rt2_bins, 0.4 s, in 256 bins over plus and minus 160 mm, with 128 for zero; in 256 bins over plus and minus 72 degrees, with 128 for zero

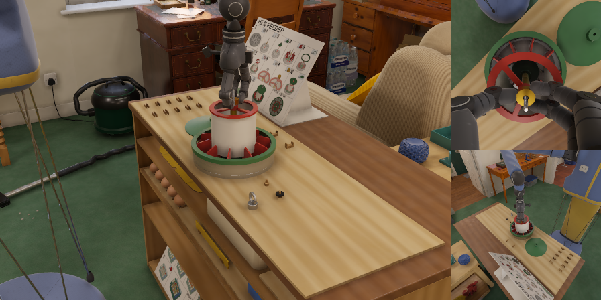R 642 -267 180, 0 1 -100, 70 71 1, 15, tips 0 -23 159, 15 15 160, -15 15 160. Base. Camera 66 -1439 706, 38 81 -46, 90 -43 -1

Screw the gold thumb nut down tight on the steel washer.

0 128 128 128 128 128 125 226 128 119 132 128 135 131 128 136 131 128 128 128
